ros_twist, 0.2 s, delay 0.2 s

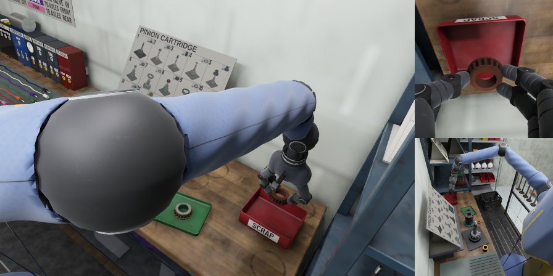R 991 -251 141, 22 19 -96, -48 87 6, 42, tips 0 -32 176, 15 34 178, -15 31 178. Base. Camera 528 -716 744, 33 74 -59, 94 -33 11

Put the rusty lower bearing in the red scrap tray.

twist: {linear: {x: -0.004, y: -0.003, z: -0.061}, angular: {x: 0.00, y: 0.03, z: 0.00}}
gripper: {position: 0.027}
thumb: {thumb_x: 0.000, thumb_y: 0.000, thumb_z: 0.000}
index: {index_x: 0.000, index_y: 0.000, index_z: 0.000}
middle: {middle_x: 0.000, middle_y: 0.000, middle_z: 0.000}
cmd_vel: {linear: {x: 0.000, y: 0.000}, angular: {z: 0.00}}
